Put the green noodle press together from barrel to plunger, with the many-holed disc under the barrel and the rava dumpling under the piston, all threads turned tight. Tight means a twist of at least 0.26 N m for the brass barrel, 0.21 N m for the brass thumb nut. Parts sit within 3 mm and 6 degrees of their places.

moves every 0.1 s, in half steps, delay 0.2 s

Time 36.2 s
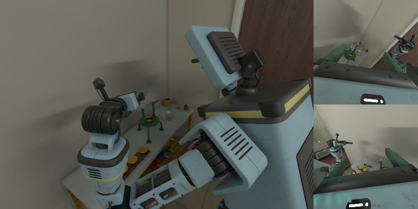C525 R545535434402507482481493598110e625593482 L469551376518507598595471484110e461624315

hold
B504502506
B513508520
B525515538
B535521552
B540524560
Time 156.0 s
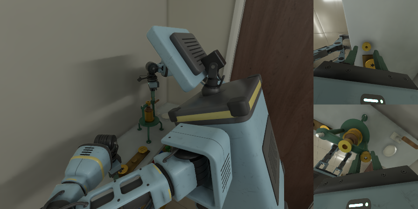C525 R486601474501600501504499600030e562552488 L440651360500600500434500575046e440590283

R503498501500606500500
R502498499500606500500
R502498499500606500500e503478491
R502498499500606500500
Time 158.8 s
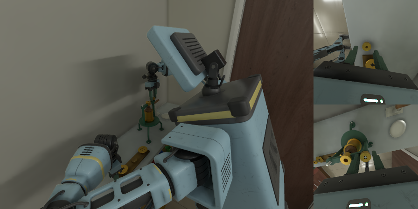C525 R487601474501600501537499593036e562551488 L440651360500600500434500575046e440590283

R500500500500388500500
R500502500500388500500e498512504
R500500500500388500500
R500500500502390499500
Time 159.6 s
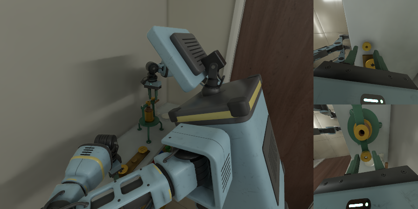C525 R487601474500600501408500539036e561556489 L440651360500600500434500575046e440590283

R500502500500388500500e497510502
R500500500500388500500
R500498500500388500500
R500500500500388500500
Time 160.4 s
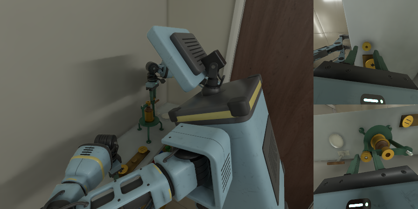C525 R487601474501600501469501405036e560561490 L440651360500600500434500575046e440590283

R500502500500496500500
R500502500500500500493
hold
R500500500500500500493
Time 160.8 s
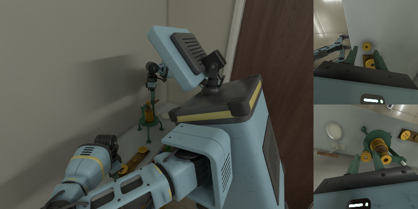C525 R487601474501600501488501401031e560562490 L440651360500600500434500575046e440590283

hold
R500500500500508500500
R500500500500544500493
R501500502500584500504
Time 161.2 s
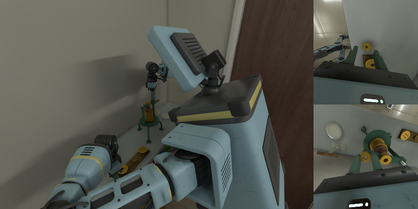C525 R487601474501600501486501401029e560562490 L440651360500600500434500575046e440590283

R501500502500602500500e502484496
R501500502500606500500
R501500502500606500500
R501498502500606500500
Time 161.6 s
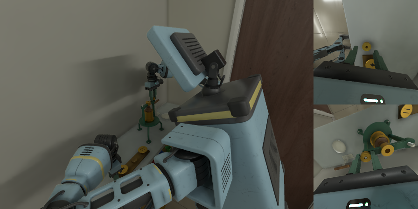C525 R487601474501600501427501432029e560560490 L440651360500600500434500575046e440590283

R501498502500606500500
R501498502501606502500e505484497
R501498502501608502500
R501498502500608500500
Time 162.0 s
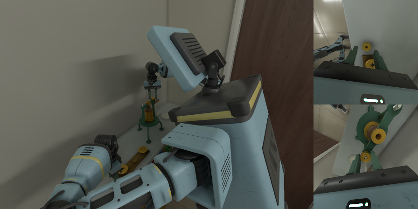C525 R487601474501600501400501503029e561558490 L440651360500600500434500575046e440590283

R501498502500606500500
R501498502500606500500e504482495
R500498500501606502504
R500498500501606502500
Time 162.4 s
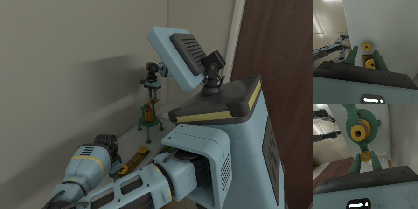C525 R487601474501600501432500573028e561555489 L440651360500600500434500575046e440590283

R500498500501606502500
R500498500501606502500
R500498500501606502500e506480494
R500498500501606502500
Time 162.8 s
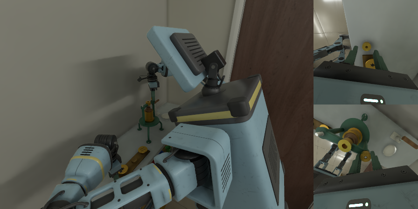C525 R487601474501600501504499600028e562553488 L440651360500600500434500575046e440590283

R500498500501606502500
R500498500501606502500
R500498500501606502500e504480492
R500498500501606502500
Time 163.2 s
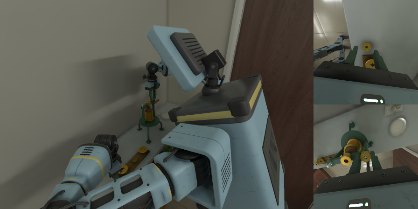C525 R487601474501600501573499568028e562549487 L440651360500600500434500575046e440590283

R500496500501606502500
R501496502501608502500
R501496502501608502500e504476488
R501496502501606502500
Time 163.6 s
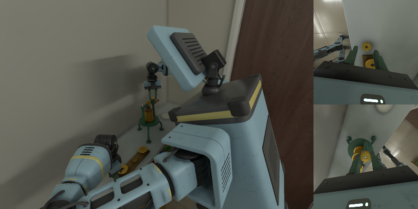C525 R487601474501600501600499496028e563545485 L440651360500600500434500575046e440590283

R500496500501606502500
R500496500501598502500
R501496502501562502500
R501496502501524502500
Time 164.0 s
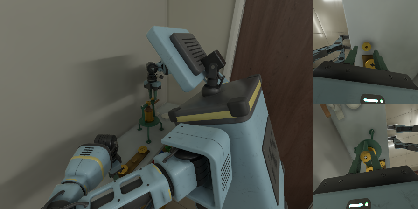C525 R487601474501600501570500428028e563541482 L440651360500600500434500575046e440590283

hold
hold
R501496502501486502510
R501496502501466502508
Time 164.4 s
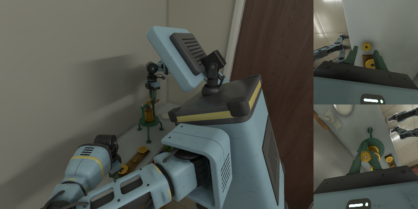C525 R487601474501600501562500421028e563541482 L440651360500600500434500575046e440590283

R500496500501434502500e502508506
R500502500502406499500
R500502500502392499500
R500502500500388500500
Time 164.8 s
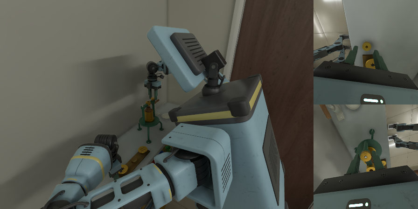C525 R487600474501600501590500456036e563543483 L440651360500600500434500575046e440590283

R500500500500388500500e499518510
R502500499502388499500
R500500500502388499500
R500502500499388498500e500516507
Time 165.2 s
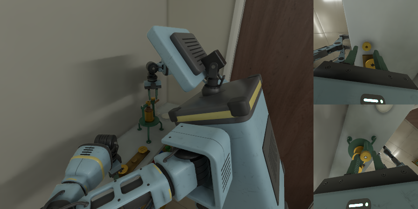C525 R487600474500600501593499536036e563547486 L440651360500600500434500575046e440590283

R501500502500388500500
R500500500500388500500
R500500500500388500500
R500500500500388500500
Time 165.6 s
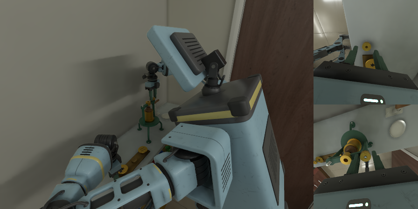C525 R487601474500600501537499593036e562551488 L440651360500600500434500575046e440590283

R500500500502388499500e498512504
R500502500502388499500
R500500500500388500500
R500502500499388498500e499510503
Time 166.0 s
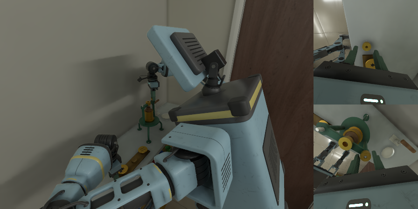C525 R487600474500600501456499590036e562554489 L440651360500600500434500575046e440590283

R500500500500388500500
R500500500500388500500
R500500500500388500500
R500500500502388499500
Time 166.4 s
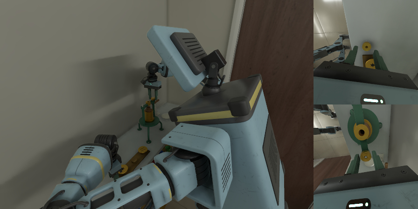C525 R487601474500600501404500528036e561557490 L440651360500600500434500575046e440590283

R500500500502388499500e498508501
R500500500500388500500
R500498500500390500500
R500498500500390500500
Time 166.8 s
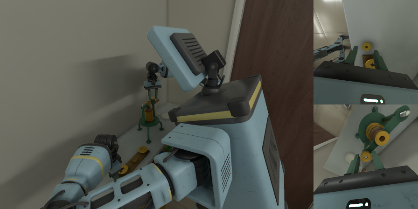C525 R487601474500600501414501449036e561560490 L441651360500600500434500575046e440590283

R500502500502388499500e498506501
R500502500502394499500
R500498500500434500500
R500502500499476498500
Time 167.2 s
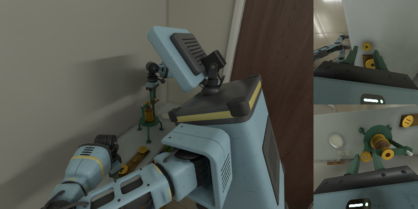C525 R487601474500600501469501405036e560561490 L440651360500600500434500575046e440590283

hold
R500500500500500500493
hold
R500500500500500500493
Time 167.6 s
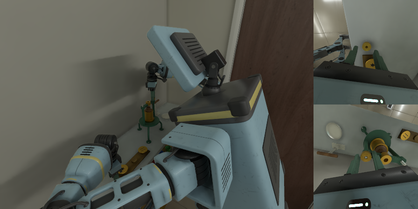C525 R487601474501600501488501401029e560562490 L440651360500600500434500575046e440590283

hold
R501500502500508500493
R501500502500544500504
R501500502500582500500
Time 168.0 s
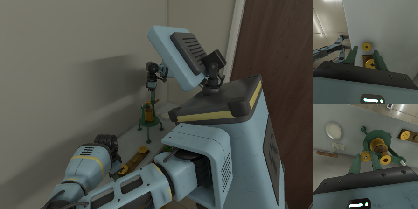C525 R487601474500600501486501401028e560562490 L440651360500600500434500575046e440590283

R501500502500600500500
R501500502500604500500e502484496
R501500502500606500500
R501500502500606500500
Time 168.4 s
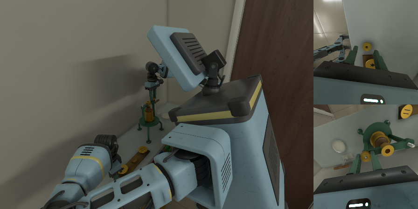C525 R487601474501600501428501430028e560560490 L440651360500600500434500575046e440590283

R501500502500604500500
R501500502500604500500
R501500502501606502500e505484497
R501500502501606502500
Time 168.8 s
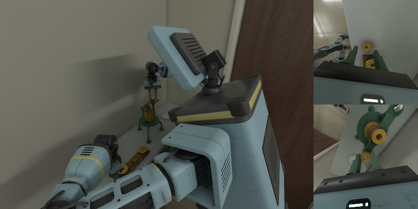C525 R487601474501600501400501500028e560558490 L440651360500600500434500575046e440590283

R501500502501606502500
R501498502501604502500
R501498502501604502500
R503498501501606502500e507480496
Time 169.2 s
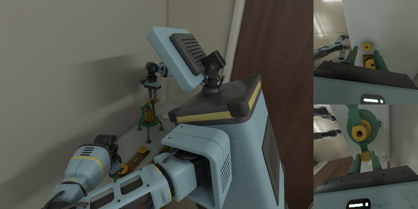C525 R486601474501600501428500570028e561556489 L440651360500600500434500575046e440590283

R503498501501606502500
R503498501501604502500
R503498501501604502500
R503498501501606502500
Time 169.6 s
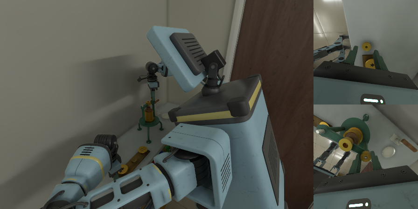C525 R486601474501600501497499600028e562553488 L440651360500600500434500575046e440590283

R503498501500606500500e504478492
R503498501500604500500
R502498499500604500500
R502498499500602500500
